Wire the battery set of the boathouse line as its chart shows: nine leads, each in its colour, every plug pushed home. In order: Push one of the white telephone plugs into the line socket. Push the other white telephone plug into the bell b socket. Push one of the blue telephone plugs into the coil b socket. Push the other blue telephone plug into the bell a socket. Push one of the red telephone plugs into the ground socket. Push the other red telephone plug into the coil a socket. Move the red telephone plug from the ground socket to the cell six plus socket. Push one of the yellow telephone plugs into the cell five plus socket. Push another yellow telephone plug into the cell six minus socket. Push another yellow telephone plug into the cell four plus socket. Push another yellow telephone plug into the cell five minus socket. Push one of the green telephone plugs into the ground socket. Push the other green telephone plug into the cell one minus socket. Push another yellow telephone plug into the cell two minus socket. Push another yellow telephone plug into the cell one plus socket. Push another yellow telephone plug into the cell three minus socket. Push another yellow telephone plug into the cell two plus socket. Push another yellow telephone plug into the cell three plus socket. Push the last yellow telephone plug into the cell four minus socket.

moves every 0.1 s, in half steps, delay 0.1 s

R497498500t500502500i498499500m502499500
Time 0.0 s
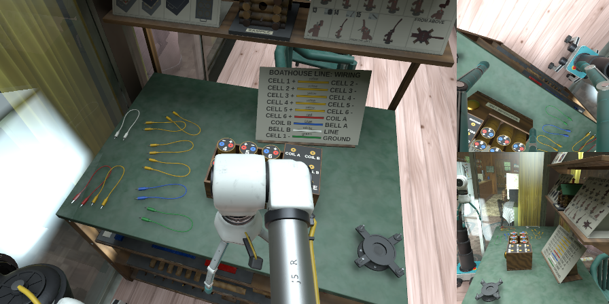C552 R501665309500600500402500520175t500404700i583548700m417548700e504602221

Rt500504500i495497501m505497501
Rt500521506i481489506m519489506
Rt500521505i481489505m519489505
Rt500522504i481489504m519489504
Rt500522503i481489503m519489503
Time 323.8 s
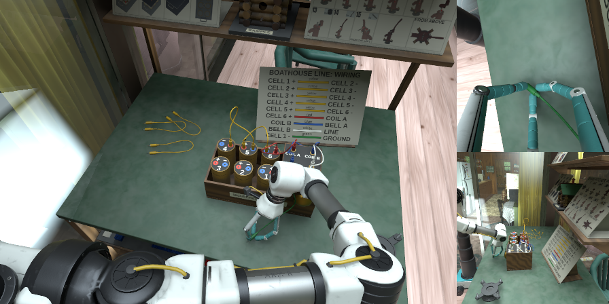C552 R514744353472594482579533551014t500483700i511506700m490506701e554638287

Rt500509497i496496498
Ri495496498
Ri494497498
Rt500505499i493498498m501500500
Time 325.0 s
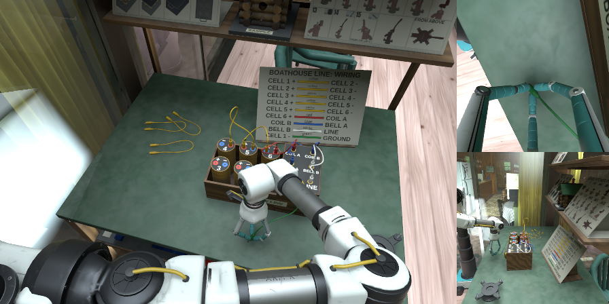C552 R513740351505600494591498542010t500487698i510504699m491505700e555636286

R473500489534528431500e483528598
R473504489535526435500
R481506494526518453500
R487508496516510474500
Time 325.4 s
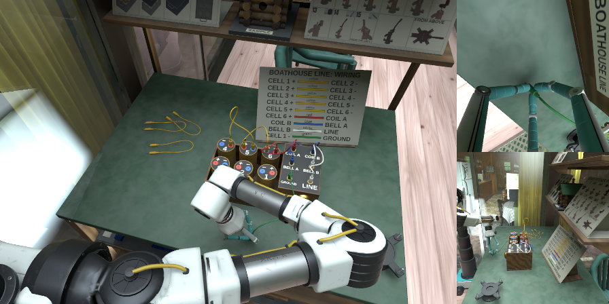C552 R511739350542590508587457524010t500487698i510504699m491505700e552640300

R487506496
R483506492i489498497
R477504493
R476504494
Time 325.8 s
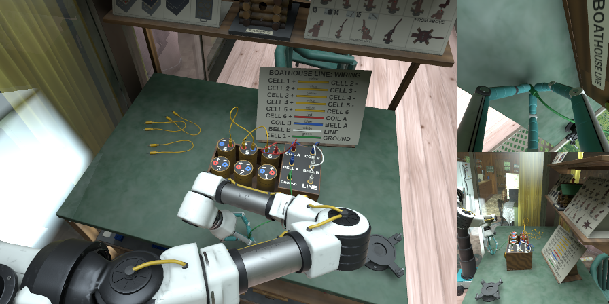C552 R509740350549586511584450519009t500488698i509505699m491506700e549644309

R476502494
R477500493
R481494494m511495496
R487484496499500501500i490497496
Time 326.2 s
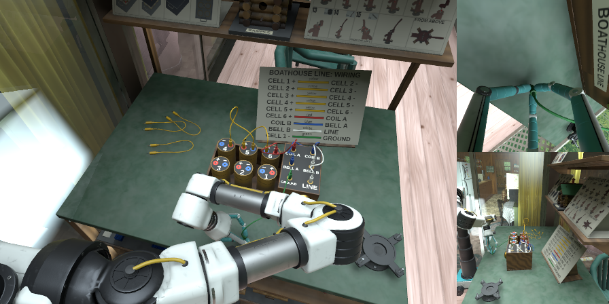C552 R506740349549586511584450519008t500489698i509504699m491505700e548646312

R497468497498500511500m511496496
R504454498495500523500
R510452501493500531500
R510458501493500534500t500502499
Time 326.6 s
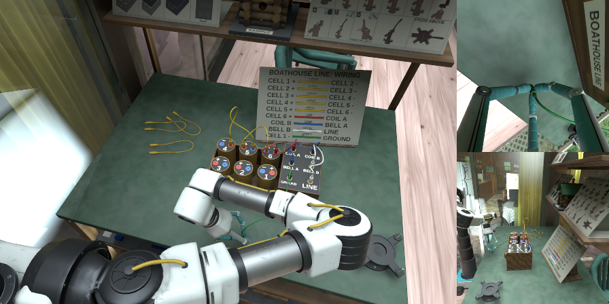C552 R505735349542590510588456520008t500489698i509504699m491505700e550643308

R507474504494500524500
R501486501
Rt500502500
hold
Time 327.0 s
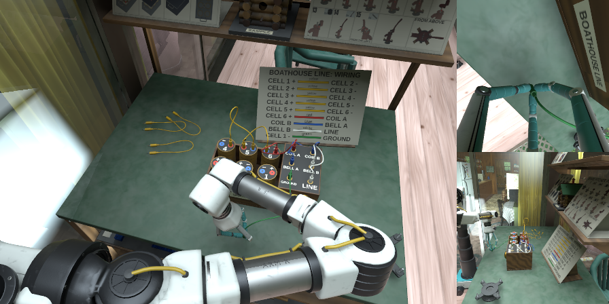C552 R506731349530595507593469521008t500489698i508504699m491505700e553637296

Rm512496496
hold
R499492499503508503500
R500480503506520505500
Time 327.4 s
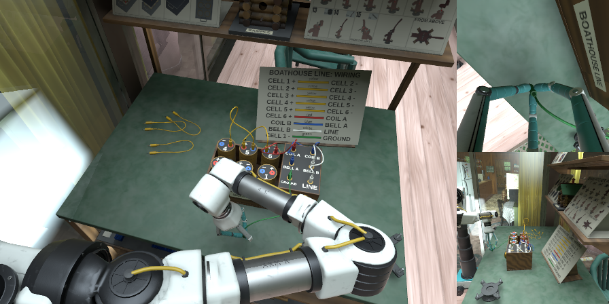C552 R506731349530595506593469521008t500488698i509504699m491505700e553637296

R503460506512540511500m511497496
R506440511515560516500
R509422514517578520500
R509412517518590522500
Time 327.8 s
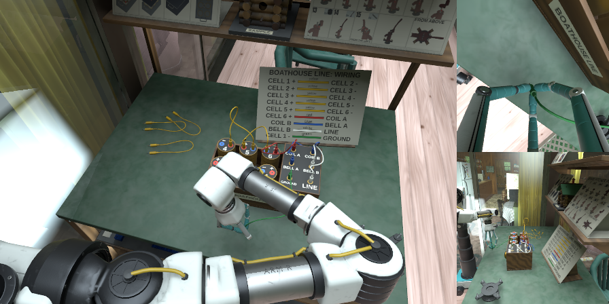C552 R506725350525597506597475496008t500489698i509504699m491505700e554635292

R511406515515598522500
R509404517512600522500
R511404518510602522500
R511406518510602522500i490498496
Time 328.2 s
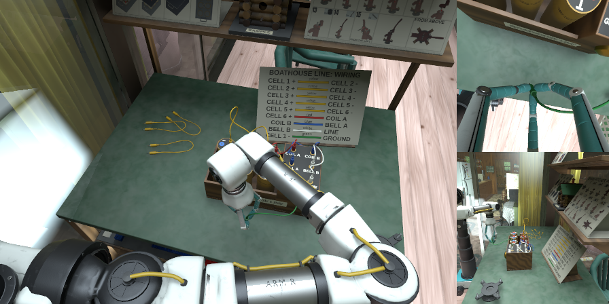C552 R508710353515599503582490444008t500489698i509504699m491505700e555631285

R512408519504602520500
R514414523498600520500e501482496
R519424533488598516500
R523438546478596515500t500501499
